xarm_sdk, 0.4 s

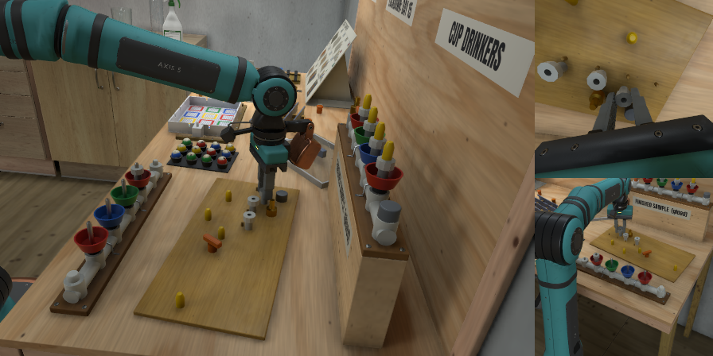R 703 144 40, 0 0 -100, -38 92 0, 24. Camera 729 -625 496, -3 88 -48, 100 6 6
arm.set_servo_cartesian([703.4, 144.4, 39.7, -180.0, -0.1, -157.5])
arm.set_gripper_position(185)

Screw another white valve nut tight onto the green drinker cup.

arm.set_servo_cartesian([680.7, 134.2, 94.1, -180.0, -0.1, -149.3])
arm.set_gripper_position(149)
